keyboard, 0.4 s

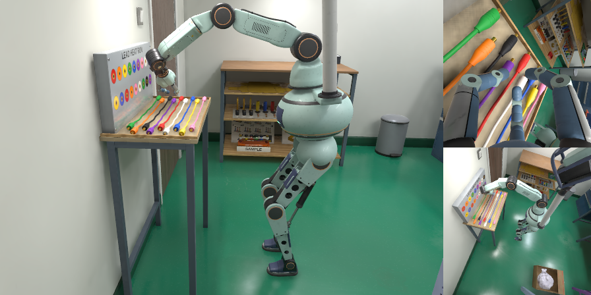R -248 349 1714, 16 67 72, 92 -36 13, 30, tips 0 -23 146, 20 12 147, -20 11 147. Base. Camera 1245, 1 36 93, 100 -1 0

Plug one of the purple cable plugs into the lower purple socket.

> a1 f3
